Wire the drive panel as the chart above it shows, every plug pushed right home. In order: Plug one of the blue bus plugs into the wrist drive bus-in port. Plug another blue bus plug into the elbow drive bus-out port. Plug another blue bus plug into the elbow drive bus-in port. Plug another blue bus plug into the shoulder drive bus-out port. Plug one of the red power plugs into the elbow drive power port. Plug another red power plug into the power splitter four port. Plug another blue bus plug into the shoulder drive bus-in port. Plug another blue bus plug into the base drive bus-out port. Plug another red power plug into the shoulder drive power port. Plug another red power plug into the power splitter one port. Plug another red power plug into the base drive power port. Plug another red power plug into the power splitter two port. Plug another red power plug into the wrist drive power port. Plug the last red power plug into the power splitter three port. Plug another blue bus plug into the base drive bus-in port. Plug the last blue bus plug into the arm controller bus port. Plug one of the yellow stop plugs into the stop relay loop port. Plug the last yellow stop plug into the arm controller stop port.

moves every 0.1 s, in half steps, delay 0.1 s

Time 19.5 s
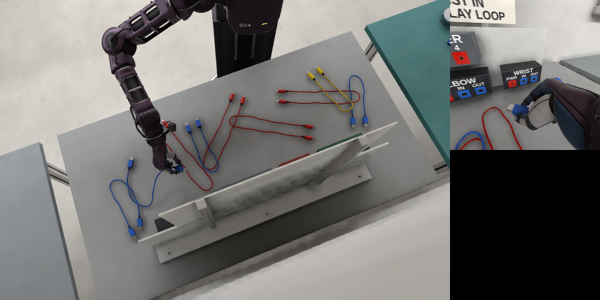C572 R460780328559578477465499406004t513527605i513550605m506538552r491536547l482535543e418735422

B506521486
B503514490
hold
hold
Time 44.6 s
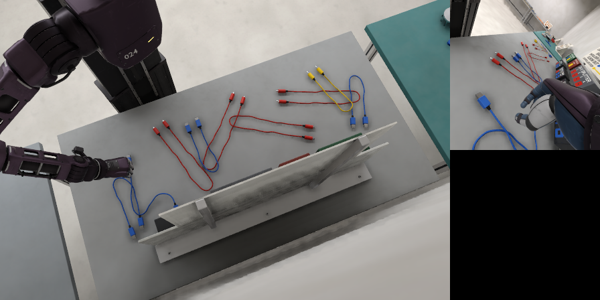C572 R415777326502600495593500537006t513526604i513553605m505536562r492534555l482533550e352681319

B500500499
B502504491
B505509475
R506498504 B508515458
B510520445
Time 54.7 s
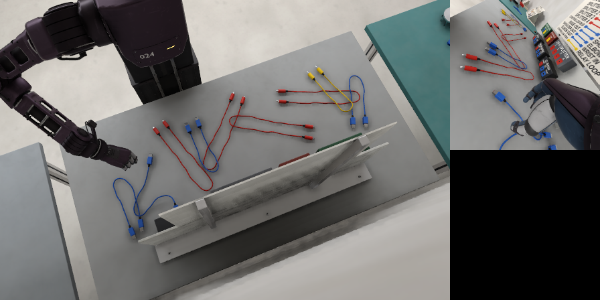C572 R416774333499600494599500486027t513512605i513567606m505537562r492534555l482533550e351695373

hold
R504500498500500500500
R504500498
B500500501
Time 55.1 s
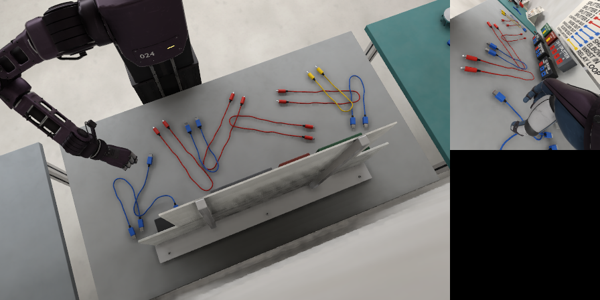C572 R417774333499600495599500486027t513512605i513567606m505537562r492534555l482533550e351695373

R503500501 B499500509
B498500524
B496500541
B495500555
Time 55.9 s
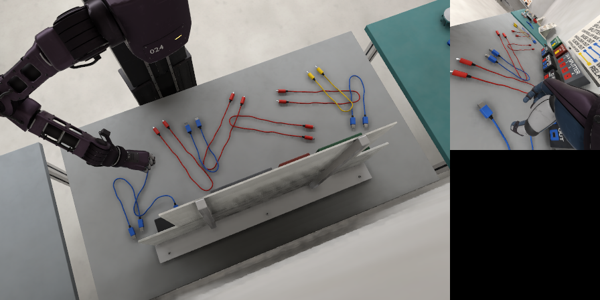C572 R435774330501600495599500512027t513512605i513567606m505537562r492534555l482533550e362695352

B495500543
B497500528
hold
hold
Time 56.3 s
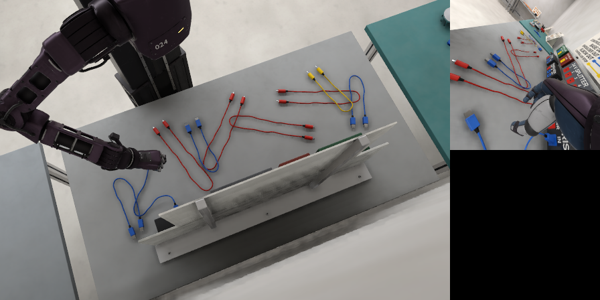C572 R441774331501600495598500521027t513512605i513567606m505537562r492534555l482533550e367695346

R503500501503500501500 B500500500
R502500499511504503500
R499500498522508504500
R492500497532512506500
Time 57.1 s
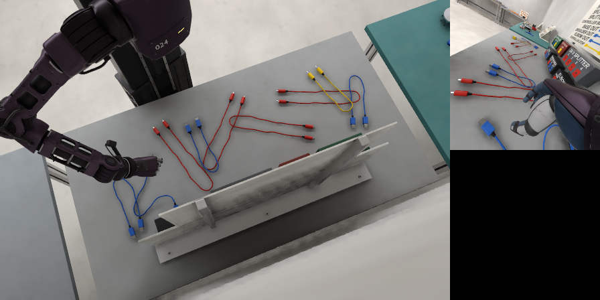C572 R436776332497595531600500508027t513512605i513567606m505537562r492534555l482533550e369695340

R457532504555520501500
R465540507547518501500
R476546510538514499500
R489548510522508500500
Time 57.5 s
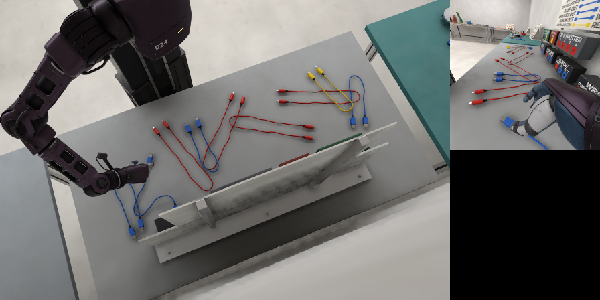C572 R429782333502582558600500497027t513512605i513567606m505537562r492534555l482533550e372701342

R496546509
R501530506
hold
hold
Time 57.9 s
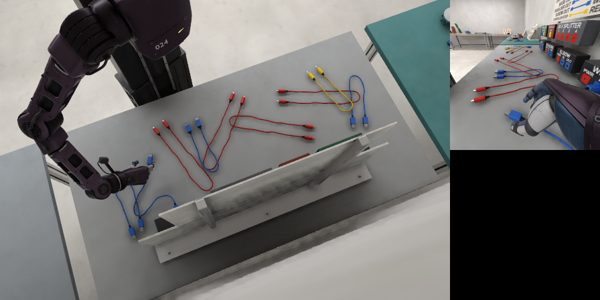C572 R428789335504577563600499494027t513512605i513567606m505537562r492534555l482533550e378709344

hold
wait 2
R505510509500502500500t500507500i500495500
R508520516500504500500
R512530519501506502500i500494500
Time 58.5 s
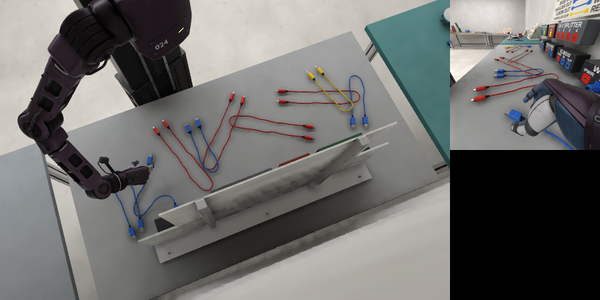C572 R428790336504578563600500493023t513515605i513565606m505537562r492534555l482533550e379710345

R511532517499506503500t500505500i500494500
R508532512t500504500i500494500
R506528508t500504500i500494500
R505520504t500505500i500493500
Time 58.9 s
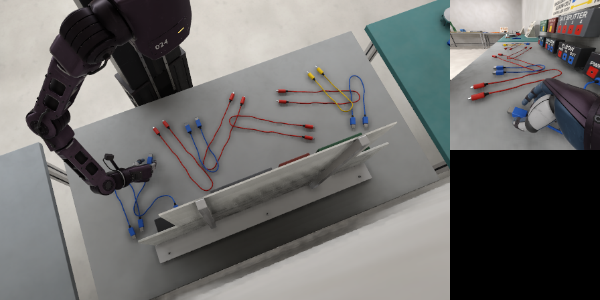C572 R429796339506578563600501490015t513520605i513559606m505537562r492534555l482533550e381713347

R501510502500500500500t499505500i500493500
R502504499t500505500i501493500
Rt500505500i501493500
Rt499501499
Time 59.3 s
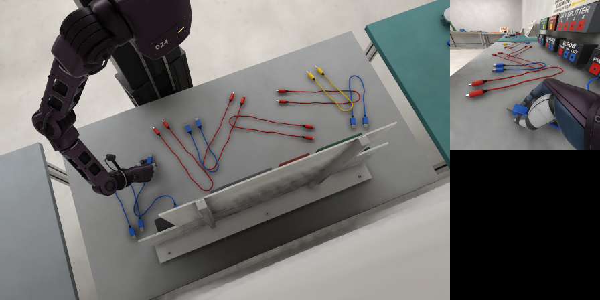C572 R430798339506578563600500490007t513525605i513552606m505537562r492534555l482533550e383715347

Rt499510497i501489496l500500499
Rt501519493i503481491m500500497r500500498l500500498
Rt502526490i504476488l501500498
Ri504478489r500500497l501500498
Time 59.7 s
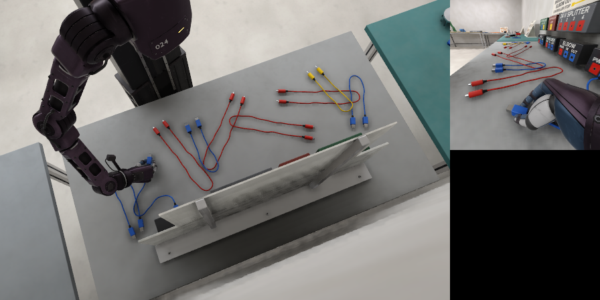C572 R430798339506578563600500490004t514526605i514549606m505537561r492534554l482533549e384715347

Ri503477489m500500497l501500498
Rr500500498
Ri504478489m500500497r500500498l500500498
hold
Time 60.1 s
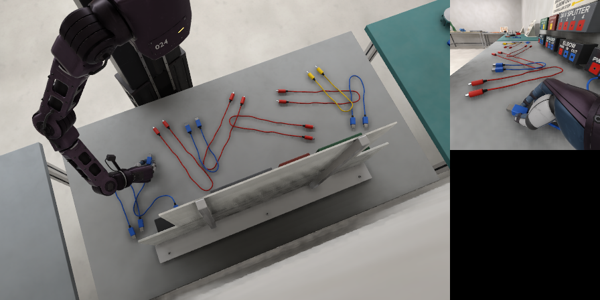C572 R430798339506578563600500490004t514526605i513548605m505537557r492534552l483533547e383715347

R505486497500502500500t502527489i505476488m500500498r500500498l500500498
R512458487500504500500t502527488i504475487m500500498r500500498
R517436467500520500500t503524490i504478490m500500498r500500498l500501498
R522428446500548500500t502517494i503485494m500500498r500501498
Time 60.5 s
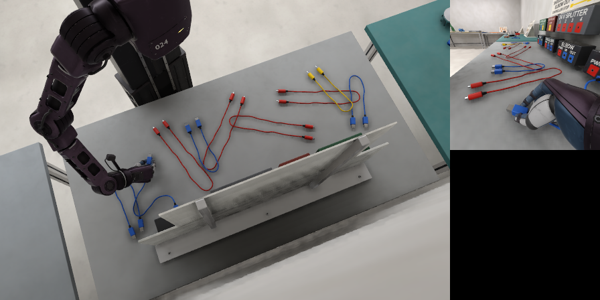C572 R431793337507578562599501488004t513526605i513549605m505537555r492533550l482533545e379711347

R525436435500570500500t502519493i503483493
R526452433500582500500t502521492i504480491m500501498l500501499
R525468435500586500500t502523491i504477489m500501499r500501499e473484539
R523480443500586500500t503526489i505475488e480490540
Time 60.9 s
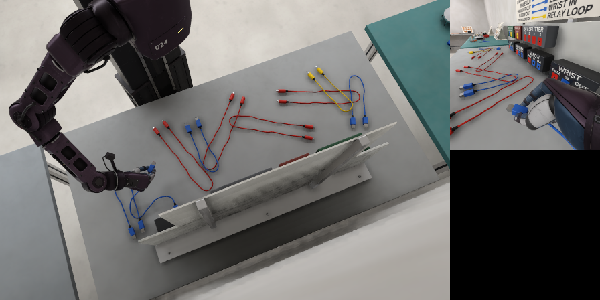C572 R436782324534578553583501445004t513527604i513549606m505538553r492534548l482535543e371705352

R518488455500580500500t503527488i505474487e483494538
R511494470499570498500r499501499e488496533
R507498483499558498500e491496522
R505500493500542500500e494496514
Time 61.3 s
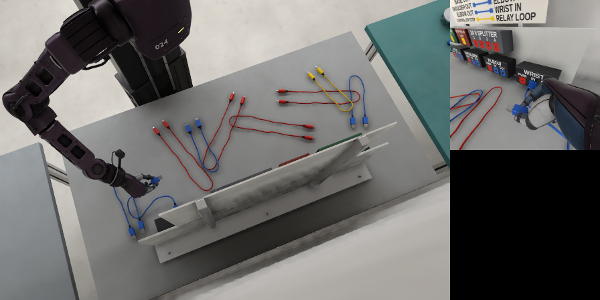C572 R439780315556578529546501411004t513527604i514549606m505538553r492535547l482535543e368703358

R504500500500526500500t502523491i504477489r500501500e496498506
Rt501515495i502484494
R503502501500504500500t501512496i502487495
hold
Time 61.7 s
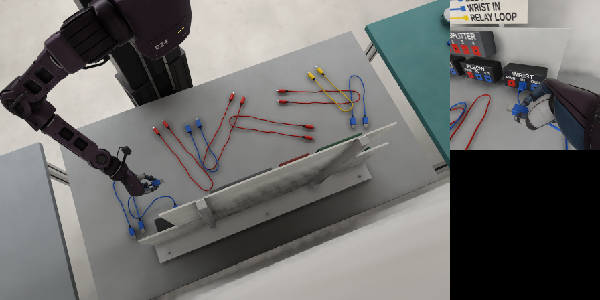C572 R440780314560577520531501405004t513527604i513550606m505538553r491536547l482535543e368702358

R503500501t501513496
hold
B501506496
B504516489
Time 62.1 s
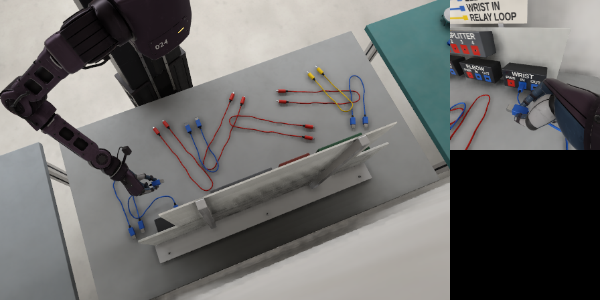C572 R440780314560577520531501405005t513526604i514549606m505538553r491536547l482535543e368703359

B507527482
B510537475
B513546469
B515553464
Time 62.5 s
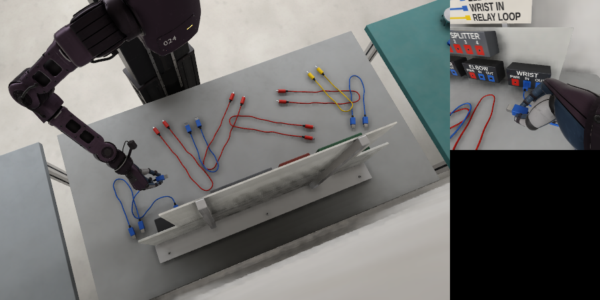C572 R446780321561577516525501403005t513526604i514549606m505538553r491536547l482535543e379702371

B517559461
B518562458
B519563457
B518562458
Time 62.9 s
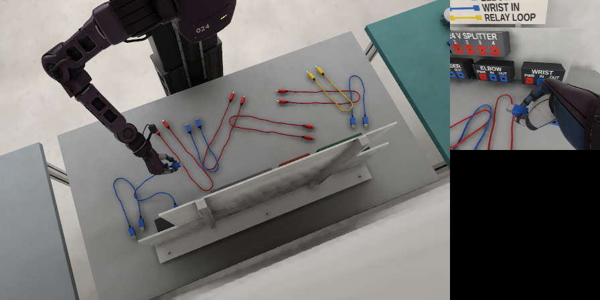C572 R460780333563577509513501401005t513526604i514549606m505538553r491536547l482535543e400702391

B517560459
B516556462
B514549467
B511541473
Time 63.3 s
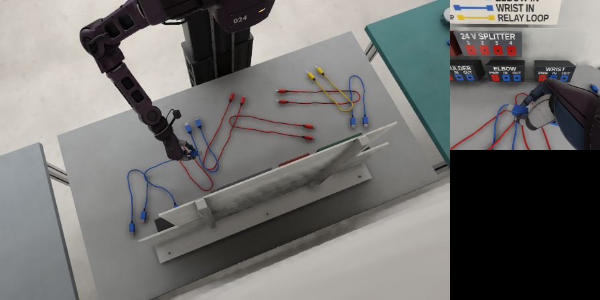C572 R475780342563577501501501400005t513526604i514549606m505538553r491536547l482535543e421703407

B508531479
B506521486
Rt503514496 B503510493
hold
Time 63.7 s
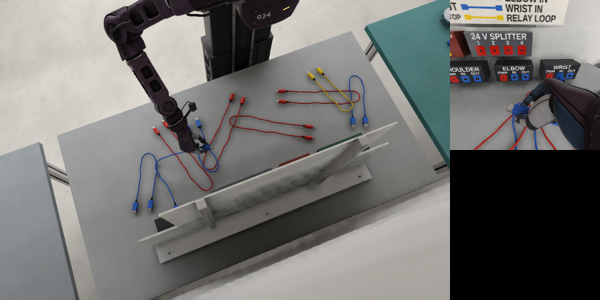C572 R482780346563577498496501400005t513526604i514549606m505538553r491536547l482535543e430703413

hold
hold
hold
hold
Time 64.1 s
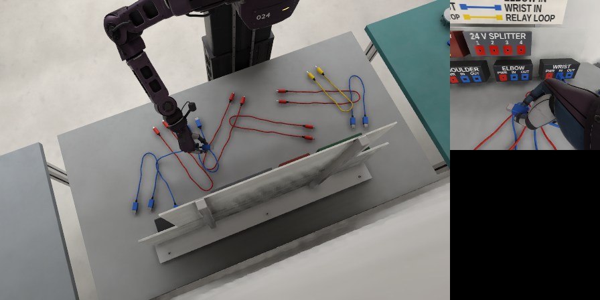C572 R482780346564577498495501400005t514526605i514549606m505538553r491536547l482535543e430703413

hold
hold
hold
hold
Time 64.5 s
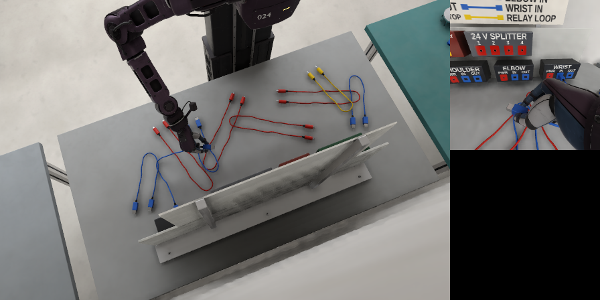C572 R482780346563577498495501400005t514526605i514549606m505538553r491536547l482535543e430703413

hold
R504500498500514500500
R503500496500528500500t501513496i502488496
R505500488500544500500
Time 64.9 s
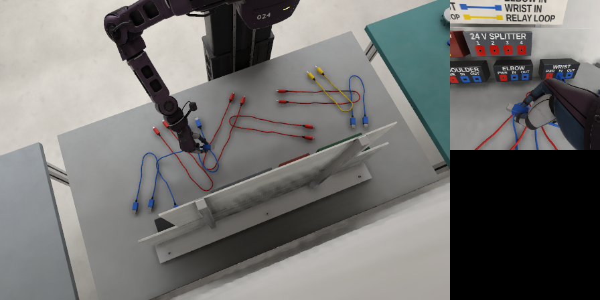C572 R482780345563577494490501401005t514526605i514549606m505538553r491536547l482535543e430702413

R507500478500556500500
R510502463500566500500t501514496i501487495e525532492
R515504450501572502500e549556500
R518510435501578502500t502516495i502484494
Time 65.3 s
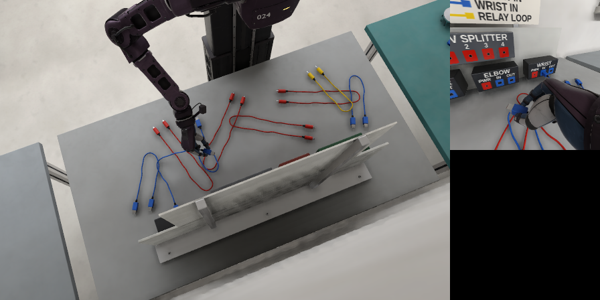C572 R483780339557577470452501412005t514526605i514550606m505538553r491536547l482535543e434708411

R523516421501580502500t502518494i503482493
R527524412501578502500t502520492i503480491
R530532413501572502500t503522491i503478490
R529534425500548500500t503524490i502476488
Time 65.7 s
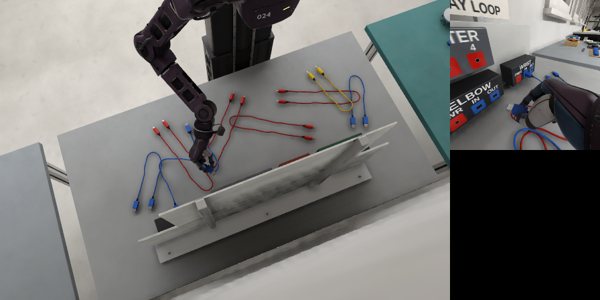C572 R485783326537577448418501443004t514527604i516550606m505538553r491536547l482535543e450721409

R525532443500524500500
R514520466500508500500i505476489
hold
Rt503520492i503479491
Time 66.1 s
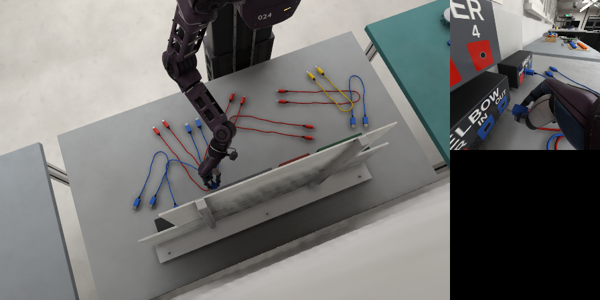C572 R489789313525577442407502463004t514527604i513550606m505538553r491536547l482535543e467729399

Rt502513496i502486495
Rt502511497i502488496
hold
hold
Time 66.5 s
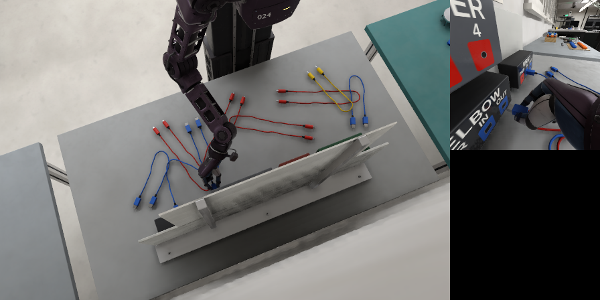C572 R489789313525577442407502463004t514527605i513550606m505538553r491536547l482535543e467729400

hold
hold
hold
hold
hold
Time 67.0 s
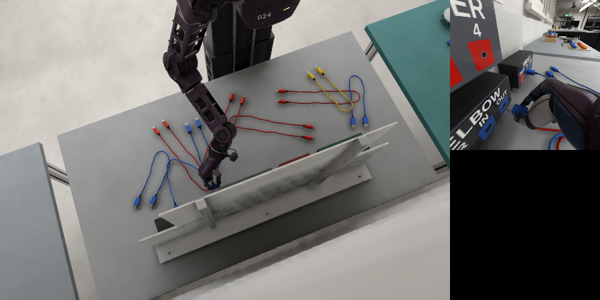C572 R489789313525577442407502463005t514527605i514550606m505538553r491536547l482535543e467729400

hold
hold
hold
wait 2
R502500499502504504500
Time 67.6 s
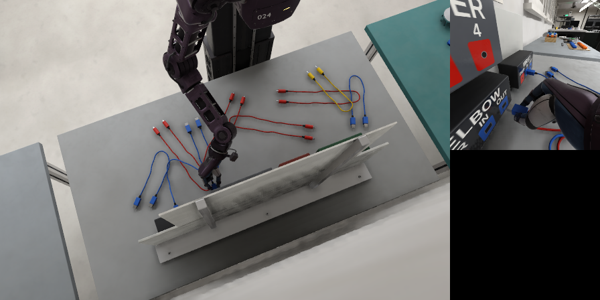C572 R489789313525577442407502463005t514527605i514550606m505538553r491536547l482535543e467729400

R503500496503508505500
R504500494503508505500
R504500494
R503500496502502504500
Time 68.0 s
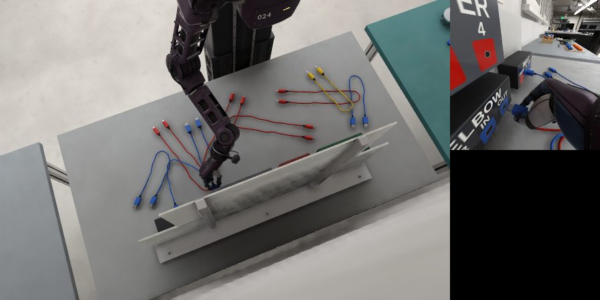C572 R489789312520579442406499467005t514527605i514550606m505538553r491536547l482535543e469730398

R504500495
R505500493
R505498493
R505498493
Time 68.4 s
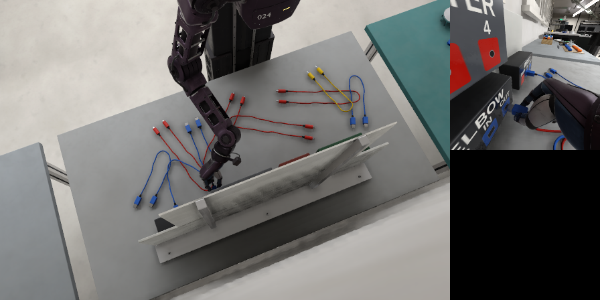C572 R490789311519579442406499467005t514527605i514550606m505538553r491536547l482535543e470730397

R505500493
R506500495500506500500
R508500494500510500500
R506500495500510500500t503514495i502485494
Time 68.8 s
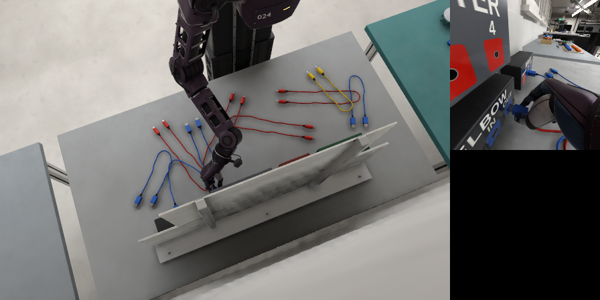C572 R490789310518579442405499469005t513527605i514550606m505538553r491536547l482535543e471731396

Rt503516494i502483493
Rt504519493i503481492
Rt504521492i503479491
Rt504523491i504478490
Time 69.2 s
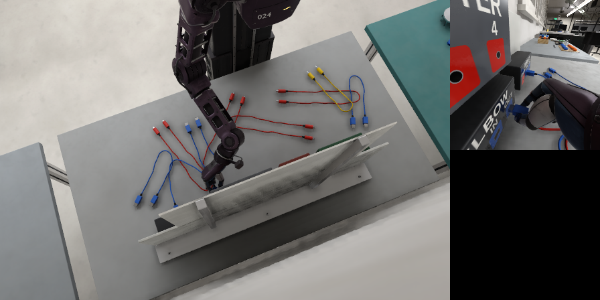C572 R490790310516580441404499473004t513527604i514550606m505538553r491536547l482535543e473731395

Rt505524490i503476488
R505498497
Rt506528487i505472485
Rt506532484i507470483
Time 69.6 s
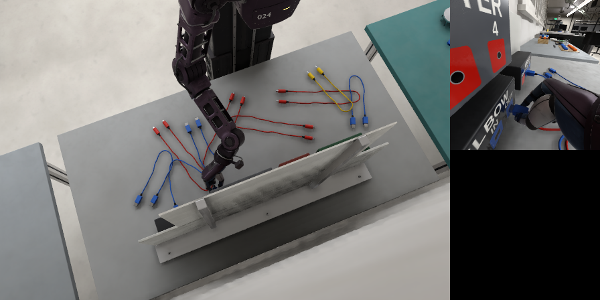C572 R491789310516580441404499472004t514527604i513549606m505538553r491536547l482535543e473731395

R500500496i507469482
R503500492502506495500
R507500487502512490500
R510500484503516487500
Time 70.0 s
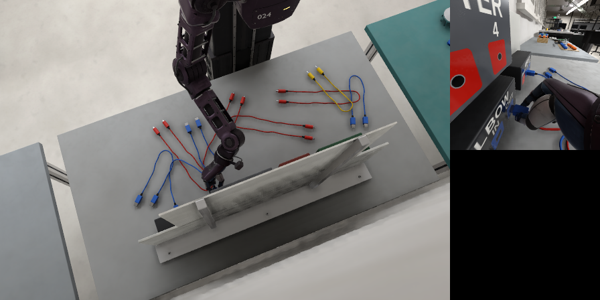C572 R491789309516579442403502476003t512528604i513549606m505538553r491536547l482535543e475731395

R509500482503516487500
R511500481503516487500
R513500478503516489500
R514500475503512492500t510532484
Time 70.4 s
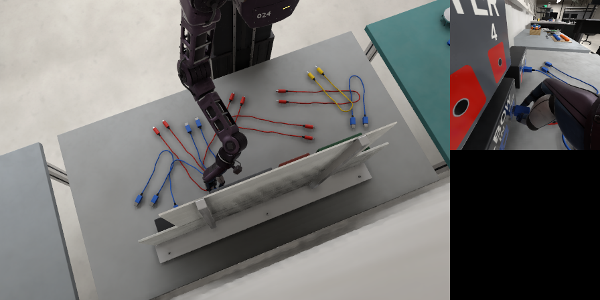C572 R491789308516580442401510487003t509528604i513550606m505538553r491536547l482535543e478732393

R515500472502506495500
hold
R511500483497498499500t508530485i507467481
R506502490496488506500
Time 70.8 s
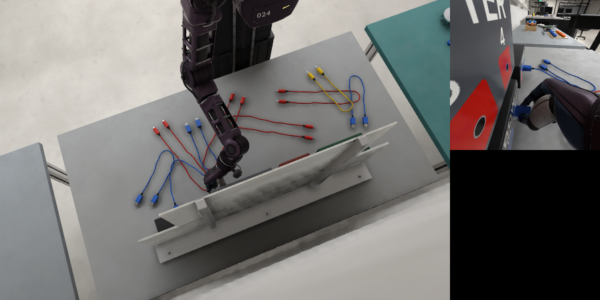C572 R492789307516580442401512490002t507530603i513551606m505538553r491536547l482535543e480732391

R502502499496480513500
R500502504494478514500
R498502505495482512500
R500502504497488508500
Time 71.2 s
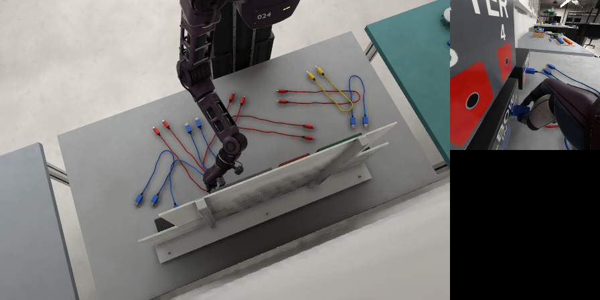C572 R491789307517579442403504478003t510529604i513550606m505538553r491536547l482535543e476732393

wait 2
Rt504530485i506468482
R501500502t502515495i503484494
Rt500499500i500501500
Rt500498500i499502500
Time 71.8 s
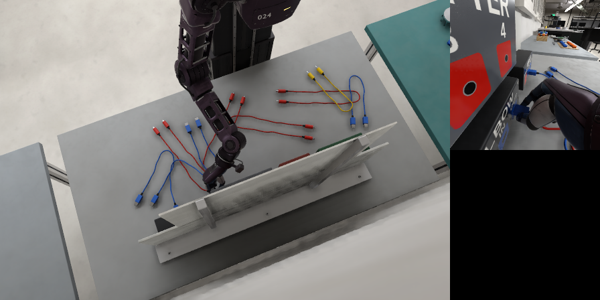C572 R491789308517580442403502475003t511528604i515551606m505538553r491536547l482535543e475731394

Rt499496500i498504500
Rt500489500i499511499m500499502r500499502l500500501
Rt501482500i499517499m500499503r500498503l501498503
Rt502487500i500513499m500499506r500498506l500498504
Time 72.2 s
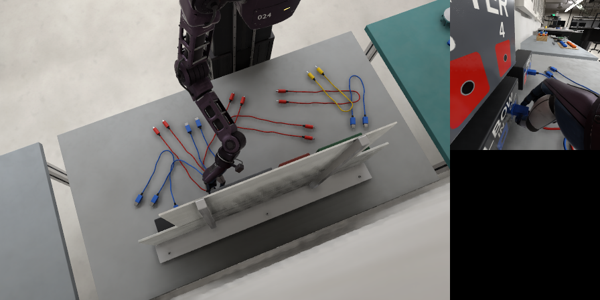C572 R491789308517580442403502475010t511524604i513555606m505538553r492536547l482535543e475731394

Rt501493500i500506500m500499506r500500504l500499502
Rt501499500m500499506r500500502l500500501
Rm500500504r500500502l500500501
R496488513
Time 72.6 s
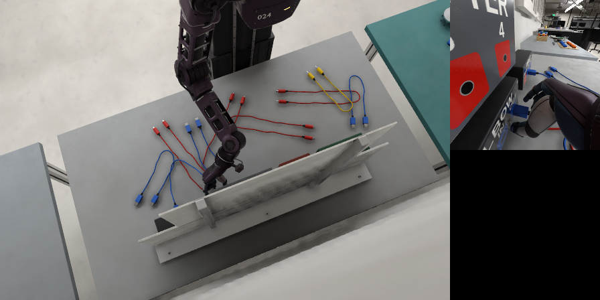C572 R491789308517580442403502475028t512511604i513567605m505536560r492535552l482533546e475731394

R489472535
R478452563r500500502l501500501e475498578
R470436583l501500501e480494607
R464426597e476484620
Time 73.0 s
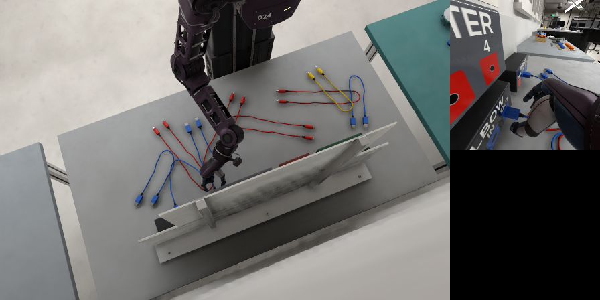C572 R488783316517580442403502475028t513511604i513567606m505537562r492534554l482533548e471731407

R463422600l500500501e471472616
R462422598l500500502e471462611
R461420596
R464424592
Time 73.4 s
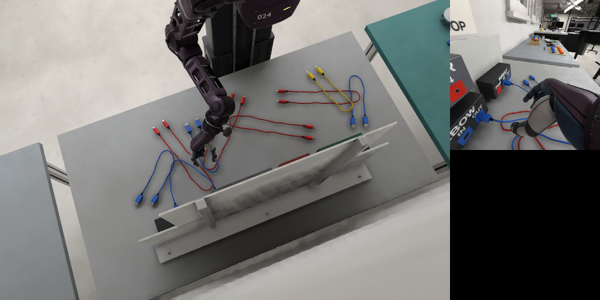C572 R481767336517580442403502475028t513511604i513567606m505537562r492534555l482533549e465724429

R467428589
R472438577
R480448562
R488468538
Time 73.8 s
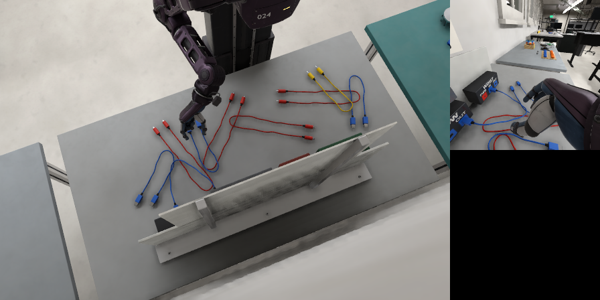C572 R474754352517580442403502475028t513511604i513567606m505537562r492534555l482533550e457712444

R497486515
hold
hold
hold
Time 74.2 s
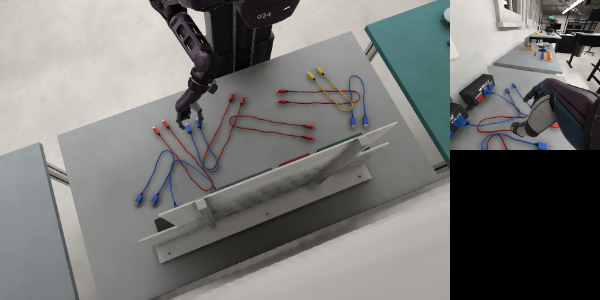C572 R473751356517580442403502475028t513511604i513567606m505537562r492534555l482533550e457710446

hold
R500496496496498502500
R497488486493492508500e502500504
R494478470486484516500e505500504
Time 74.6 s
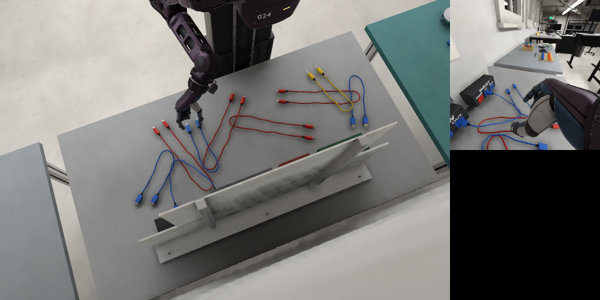C572 R473750355517579441403501474028t513511604i513567606m505537562r492534555l482533550e456709446

R492464457478474527500e505500504
R492452448472466537500e500496504
R492444445471456549500e500496504
R497438445470450560500e501496506
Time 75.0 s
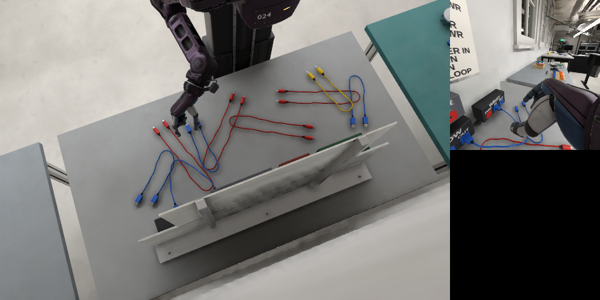C572 R470741345513572431415472455028t513511604i513567606m505537562r492534555l482533550e457709447

R504436451472444573500e504496507
R513444460473438583500e504496507
R519458472480436593500e505496509
R524478486488434600500e505496509
